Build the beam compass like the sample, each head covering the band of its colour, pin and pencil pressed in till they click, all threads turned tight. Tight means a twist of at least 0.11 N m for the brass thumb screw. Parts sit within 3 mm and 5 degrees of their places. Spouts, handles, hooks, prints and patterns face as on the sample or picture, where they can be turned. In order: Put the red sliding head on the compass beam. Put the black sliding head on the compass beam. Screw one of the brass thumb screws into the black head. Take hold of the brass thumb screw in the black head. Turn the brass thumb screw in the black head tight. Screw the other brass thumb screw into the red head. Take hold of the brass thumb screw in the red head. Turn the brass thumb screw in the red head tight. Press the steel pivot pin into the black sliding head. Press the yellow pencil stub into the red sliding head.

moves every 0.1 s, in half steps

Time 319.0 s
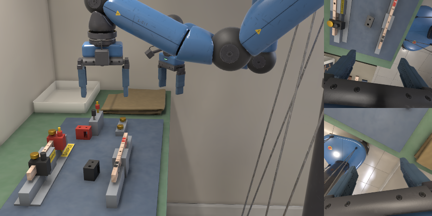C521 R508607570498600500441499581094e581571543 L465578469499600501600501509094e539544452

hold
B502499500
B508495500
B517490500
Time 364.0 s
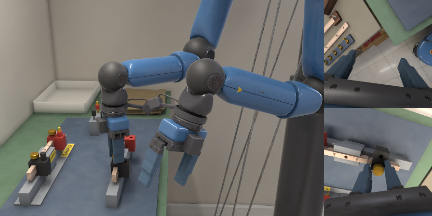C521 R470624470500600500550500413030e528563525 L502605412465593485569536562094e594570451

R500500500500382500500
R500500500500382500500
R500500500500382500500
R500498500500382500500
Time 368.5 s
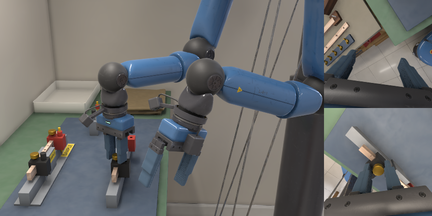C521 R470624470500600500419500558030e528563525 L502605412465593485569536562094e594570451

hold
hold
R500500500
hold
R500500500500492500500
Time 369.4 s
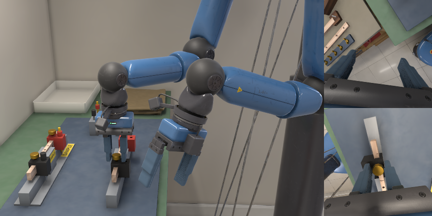C521 R470624470500600500400500492030e528563525 L502605412465593485569536562094e594570451

R500500500500382500500
R502500499500382500500
R502500499500382500500
R501500502500382500500
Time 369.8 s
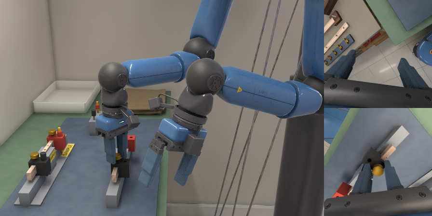C521 R470624470500600500444500417030e528563525 L502605412465593485569536562094e594570451

R501500502500382500500
R500498500500382500500
R500500500500382500500
R500500500500382500500
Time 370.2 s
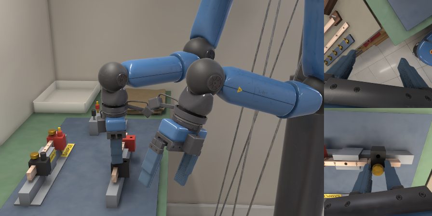C521 R470624470500600500529500404030e528563525 L502605412465593485569536562094e594570451

R501500502500382500500
R500498500500382500500
R500500500502382499500
R500500500500382500500
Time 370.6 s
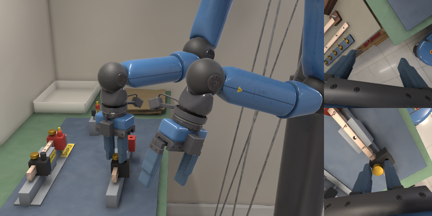C521 R470624470500600500593500463030e528563525 L502605412465593485569536562094e594570451

R500500500500380500500
R500498500501380502500
R501498502500382500500
R501500502500382500500
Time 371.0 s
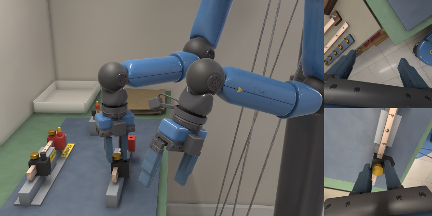C521 R470624470500600500586500550030e528563525 L502605412465593485569536562094e594570451

R500500500500382500500
R502500499500390500470
R500500500500432500500
hold
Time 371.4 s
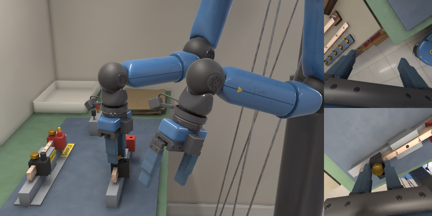C521 R470624470500600500540500592030e528563525 L502605412465593485569536562094e594570451

hold
R500498500500500500500
hold
R502498499500508500500
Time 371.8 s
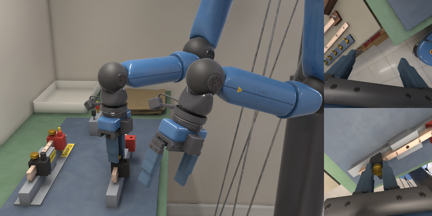C521 R470624470500600500540500592022e528563525 L502605412465593485569536562094e594570451

R502500499500550500500
R502500499500594500500
R502500499500614500500
R502500499500618500500
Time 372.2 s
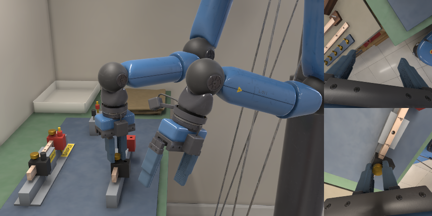C521 R470624470500600500590500545022e528563525 L502605412465593485569536562094e594570451

R502500499500618500500
R502500499500618500500
R502500499500618500500
R502500499499618498500
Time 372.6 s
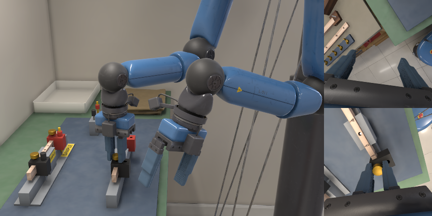C521 R470624470500600500591501458022e528563525 L502605412465593485569536562094e594570451

R502500499499618498500
R502500499500618500500
R502500499500618500500
R502500499498618501500
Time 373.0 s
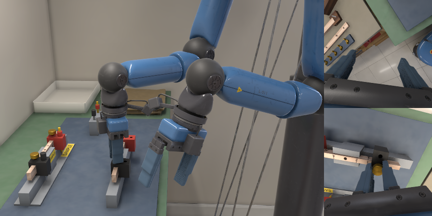C521 R470624470500600500524500403022e528563525 L502605412465593485569536562094e594570451

R502500499498618501500
R502500499499618498500
R502500499499620498500
R502500499500620500500
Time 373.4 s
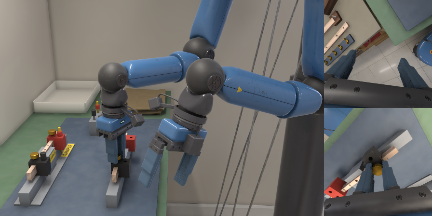C521 R470624470500600500439500421022e528563525 L502605412465593485569536562094e594570451

R501500497500618500500
R501500497500618500500
R502500499498618501500
R502500499498618501500
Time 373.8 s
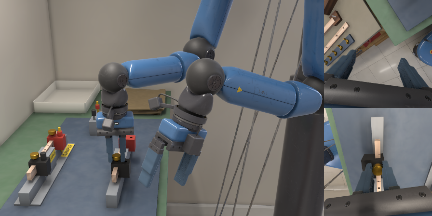C521 R470624470499600500400499498022e528563525 L502605412465593485569536562094e594570451

R502500499499618498500
R502500499499612498510
R502500499500570500508
R502500499500524500500
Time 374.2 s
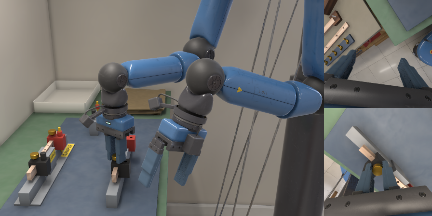C521 R470625469500600500419499558027e528563524 L502605412465593485569536562094e594570451

hold
hold
hold
hold
hold
